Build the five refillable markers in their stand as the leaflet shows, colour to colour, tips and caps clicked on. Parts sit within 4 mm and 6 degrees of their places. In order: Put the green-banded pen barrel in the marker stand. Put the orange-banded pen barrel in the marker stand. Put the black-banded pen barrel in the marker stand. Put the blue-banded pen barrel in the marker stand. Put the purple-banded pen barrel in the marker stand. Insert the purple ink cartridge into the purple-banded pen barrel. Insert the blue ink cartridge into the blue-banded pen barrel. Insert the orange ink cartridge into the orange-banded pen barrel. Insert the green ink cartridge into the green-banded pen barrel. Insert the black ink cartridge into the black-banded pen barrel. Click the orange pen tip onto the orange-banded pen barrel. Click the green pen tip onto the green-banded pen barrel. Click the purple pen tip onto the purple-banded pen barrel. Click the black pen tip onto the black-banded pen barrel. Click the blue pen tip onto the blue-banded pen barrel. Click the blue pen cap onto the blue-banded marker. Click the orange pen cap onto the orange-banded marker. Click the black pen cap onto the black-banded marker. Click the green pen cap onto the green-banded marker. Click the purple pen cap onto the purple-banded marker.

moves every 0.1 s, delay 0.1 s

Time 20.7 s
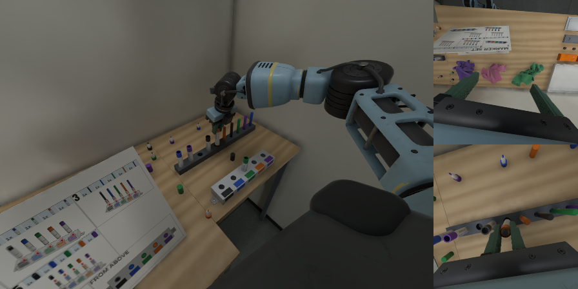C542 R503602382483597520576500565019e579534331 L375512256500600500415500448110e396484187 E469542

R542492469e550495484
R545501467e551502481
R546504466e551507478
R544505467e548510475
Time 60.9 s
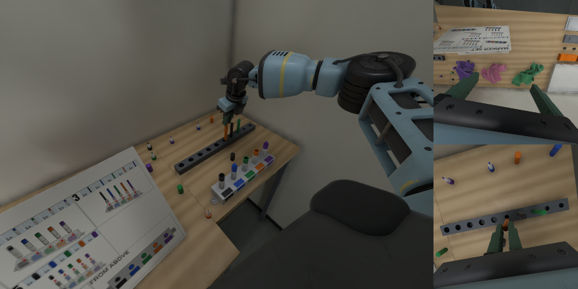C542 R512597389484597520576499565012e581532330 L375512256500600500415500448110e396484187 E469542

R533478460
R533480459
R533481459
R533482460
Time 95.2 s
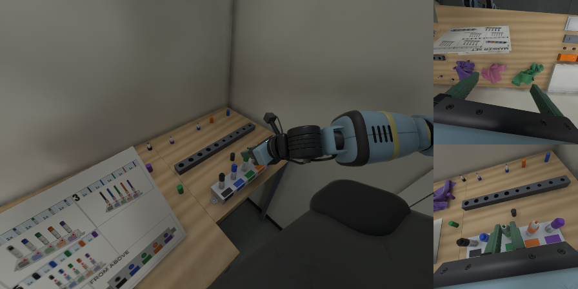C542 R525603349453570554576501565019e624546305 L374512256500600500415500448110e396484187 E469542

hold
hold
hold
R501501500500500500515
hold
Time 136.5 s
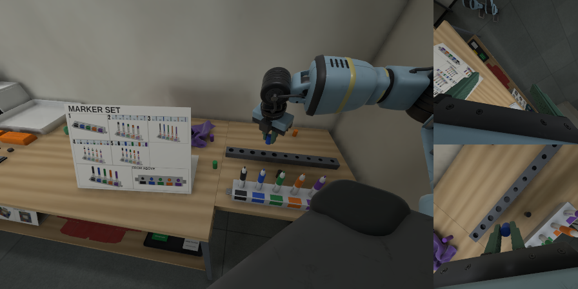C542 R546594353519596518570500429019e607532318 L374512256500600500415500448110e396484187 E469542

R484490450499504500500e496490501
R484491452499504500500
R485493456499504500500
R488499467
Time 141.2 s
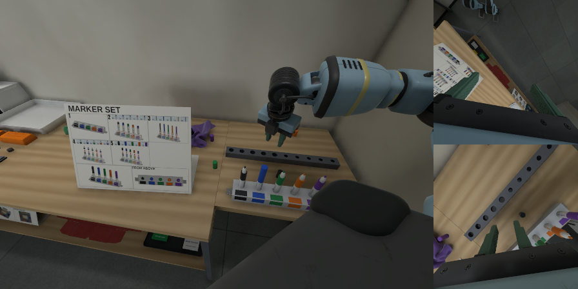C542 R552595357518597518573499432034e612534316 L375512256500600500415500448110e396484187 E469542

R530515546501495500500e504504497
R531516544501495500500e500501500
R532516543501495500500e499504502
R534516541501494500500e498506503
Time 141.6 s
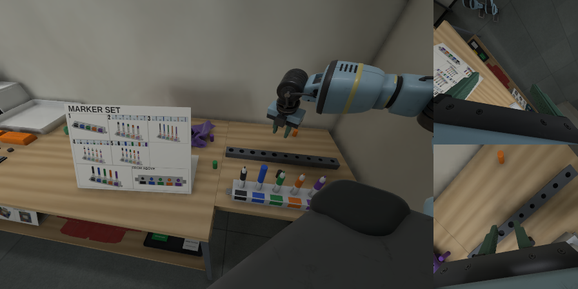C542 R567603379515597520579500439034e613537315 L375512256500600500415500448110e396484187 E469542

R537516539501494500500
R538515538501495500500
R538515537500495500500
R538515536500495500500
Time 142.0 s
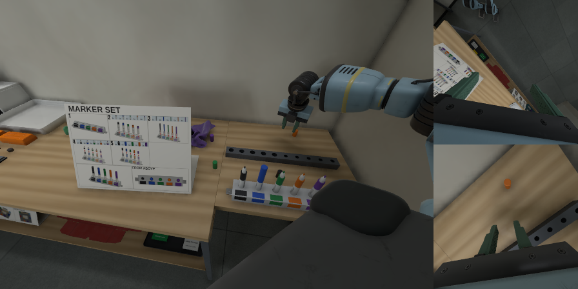C542 R583609395514597521584500445034e611539317 L375512256500600500415500448110e396484187 E469542

R537516535501494500500
R535517532501494500500
R525517524
R514516515
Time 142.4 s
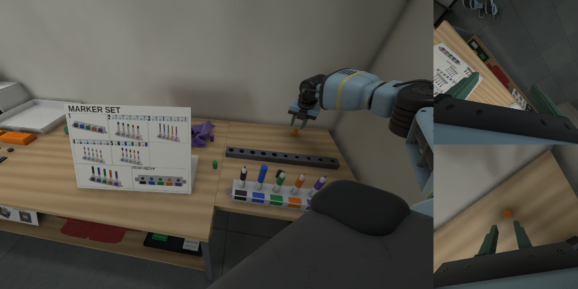C542 R597615407512597522587500451034e605542321 L375512256500600500415500448110e396484187 E469542

R505510507
hold
R500500500
hold
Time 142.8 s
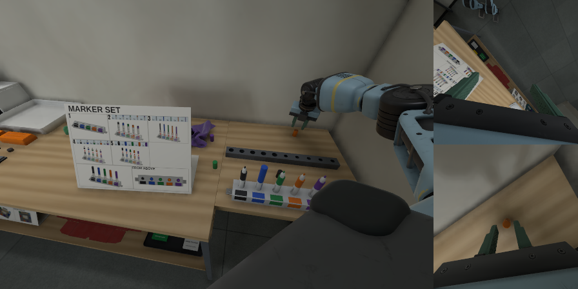C542 R599618409512597522587500451034e601545323 L375512256500600500415500448110e396484187 E469542

R500502500
R501512502
R502522503500499499500
R501525502
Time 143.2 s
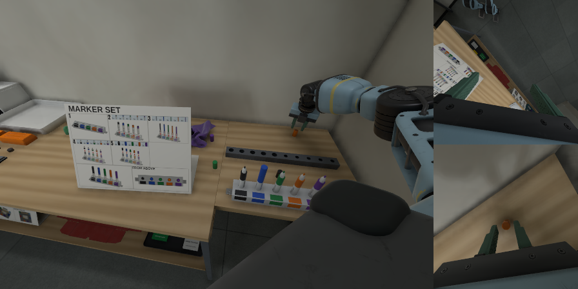C542 R600623410513597522587500452034e599548324 L375512256500600500415500448110e396484187 E469542

R500521500
R500512500
hold
hold
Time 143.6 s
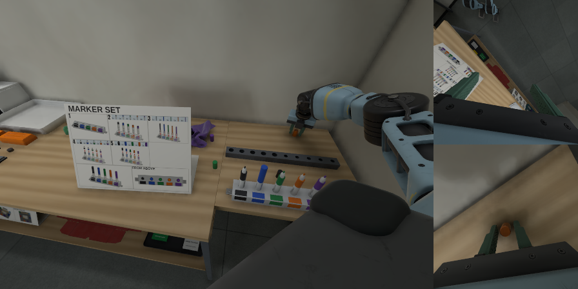C542 R600629410513597522588500452034e598551325 L375512256500600500415500448110e396484187 E469542

hold
R500500500500500500466
hold
hold
hold
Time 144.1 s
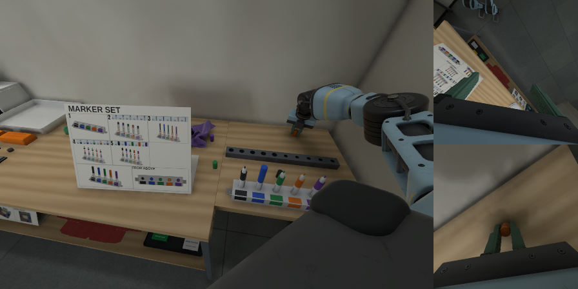C542 R600629410513597522588500452019e598551325 L375512256500600500415500448110e396484187 E469542

R499494499
R497484497e507486497
R489475492
R478470484
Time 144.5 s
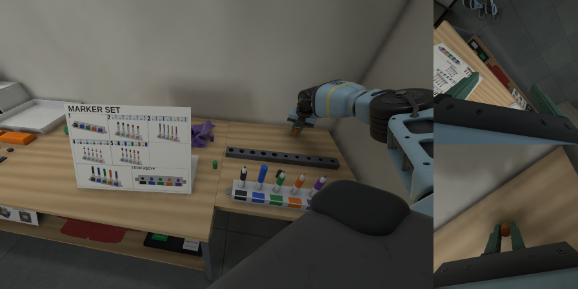C542 R598623409513597523588500452019e601546323 L375512256500600500415500448110e396484187 E469542

R469470477500500500500
R465471474
R464472474
R464472474
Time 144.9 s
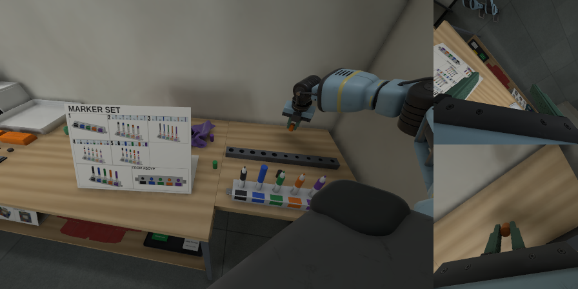C542 R583610398513596523588500452019e609539318 L375512256500600500415500448110e396484187 E469542

R464472474
R465473474
R470477478
R477483484e498490499
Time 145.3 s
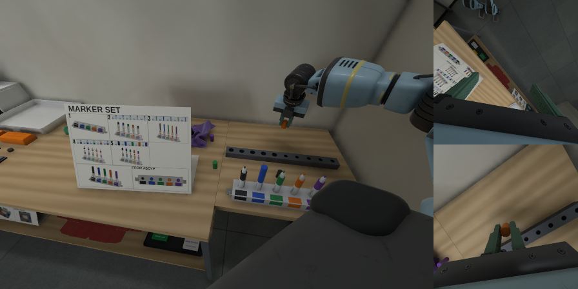C542 R570600389513596523588500452019e611537317 L375512256500600500415500448110e396484187 E469542

R486490490e498494501
R494496496500500500500e499497500
hold
hold
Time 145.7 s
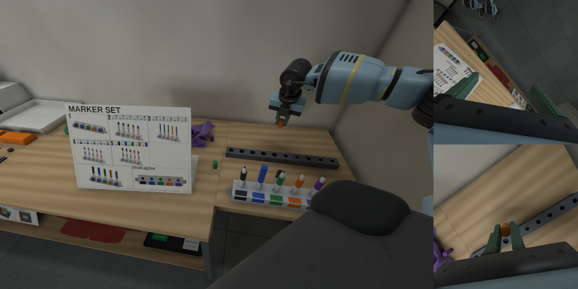C542 R566597385513596523588500452019e611534316 L375512256500600500415500448110e396484187 E469542

hold
B501501499
B502504496
B504508491
B507512486
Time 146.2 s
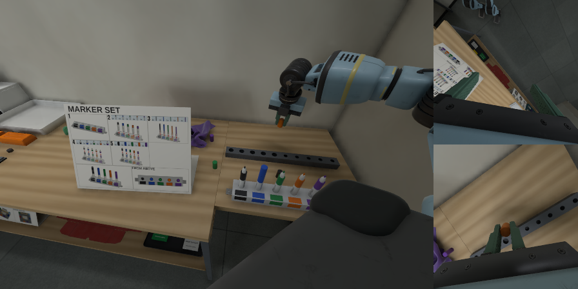C542 R565597385512597523588500452019e610534316 L375512256499600500415499448110e395484187 E469542

B510516481
R499500500 B512519476
R499500500 B514522472
B516526469
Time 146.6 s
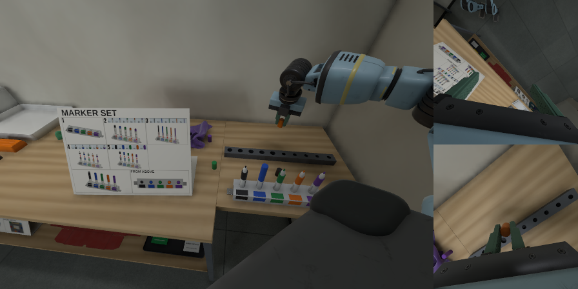C542 R566597385513597523588500452019e610534316 L375512256500600500415500448110e396484187 E469542

B518529465
B520531462
B521533459
B522535457
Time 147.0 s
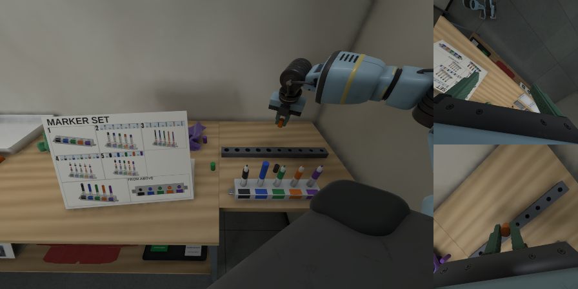C542 R565597385513596523588500452019e610534315 L375512256500600500415500448110e393484189 E469542

B523536455
B524537454
B525538454
B525538454
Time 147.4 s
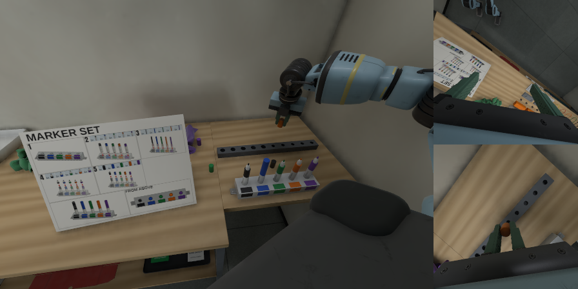C542 R565597385513596523588500452019e611534317 L375512256500600500415500448110e396484187 E469542

B524537454
B523536454
B523536456
B522534458
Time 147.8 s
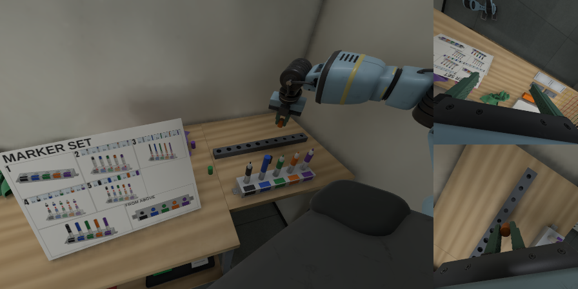C542 R566597385513596523588500452019e611534316 L375512256500600500415500448110e396484187 E469542

B520532461
B519530463
B517527467
B515524470
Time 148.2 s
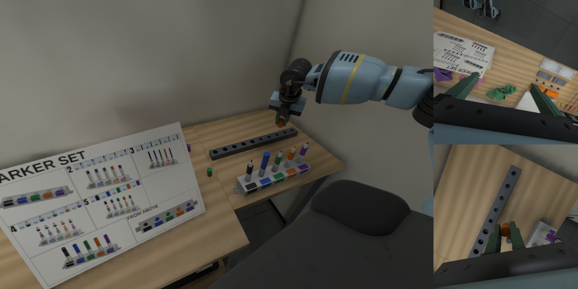C542 R566597385513596523588500452019e611534316 L375512256500600500415500448110e396484187 E469542

B513521474
B511518479
B508514484
B506510488
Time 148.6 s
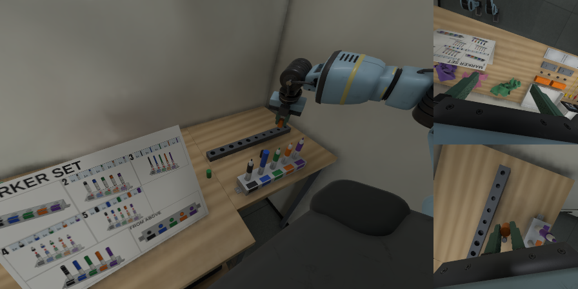C542 R566597385513597523588500452019e611534316 L375512256500600500415500448110e395484187 E469542

B503506492
hold
hold
hold
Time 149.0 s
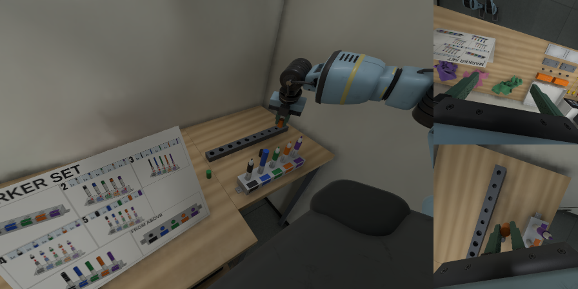C542 R566597385513597523588500452019e611534316 L375512256500600500415500448110e396484187 E469542

hold
hold
R500494492
R501488483500501500500
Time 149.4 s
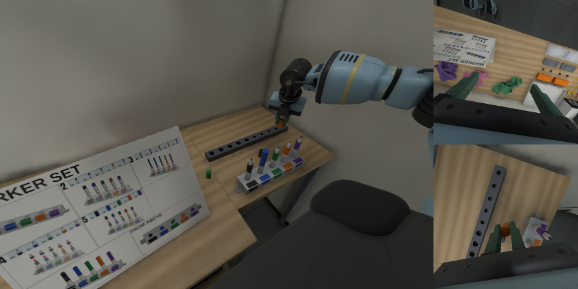C542 R566596385513597523588500452019e611534316 L375512256500600500415500448110e396484187 E469542

R501488478500507500500
R502492477500514500500
R502494472499517500500
R502494466499518500500
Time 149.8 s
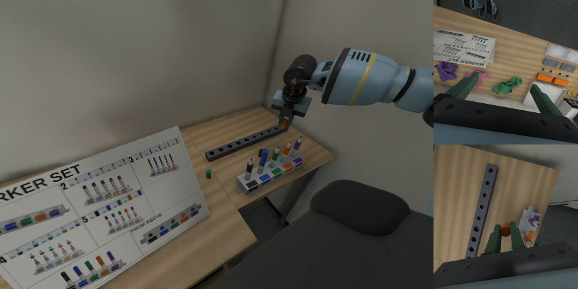C542 R566592375516596521580500441019e616535312 L375512256500600500415500448110e396484187 E469542

R502495466499518500500
R502497470499516500500
R501502477499510500500
R500507484499504500500
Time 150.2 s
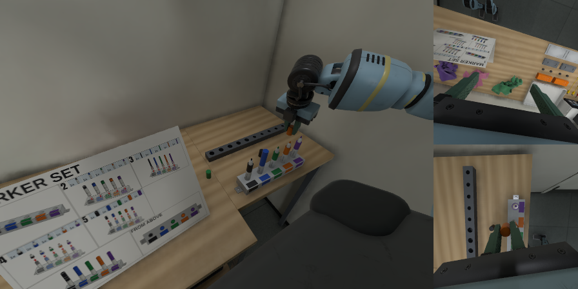C542 R567590362520597516564500423019e620537309 L375512256500600500415500448110e396484187 E469542

R500506491
hold
hold
hold
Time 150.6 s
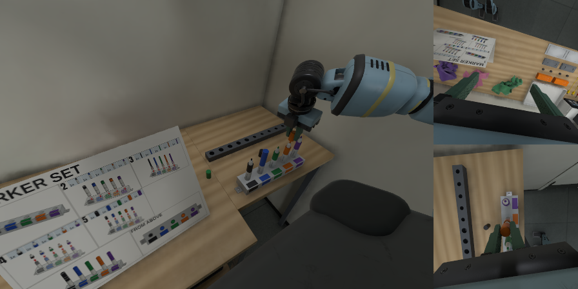C542 R567592359520597515563499422019e620538308 L375512256500600500415500448110e396484187 E469542

R500506500
R500512500
R500517499
R500519500
R500519501
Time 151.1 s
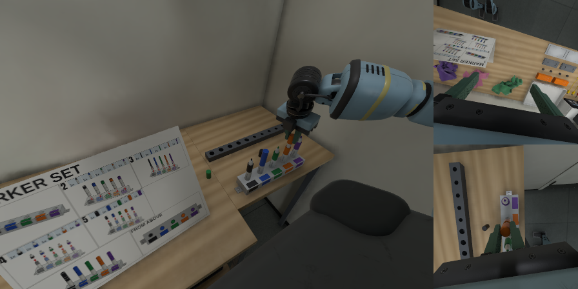C542 R567597358521597515563499422019e620539309 L375512256500600500415500448110e396484187 E469542

R501517501
R501511500
R501509500
R501500500
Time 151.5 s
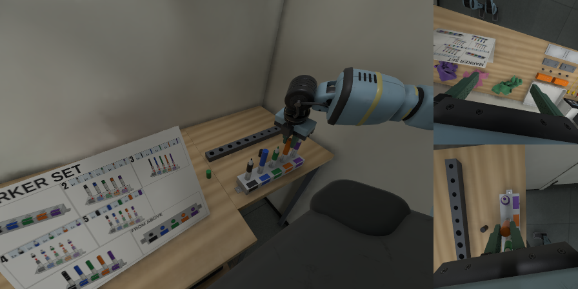C542 R567601359521596516563499422019e620540310 L374512256500600500415500448110e396484187 E469542

R501491500
R500489500
hold
R500498499
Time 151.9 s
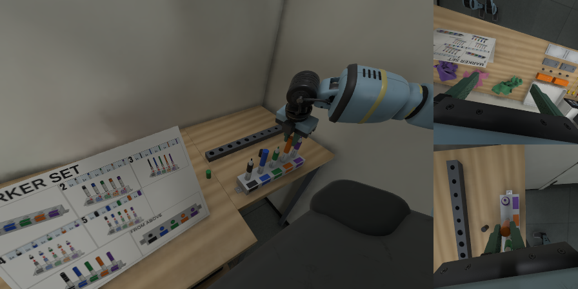C542 R567598358520597515563499422019e620540308 L375512256500600500415500448110e396484187 E469542

hold
R500501500
R500506500
R500510500
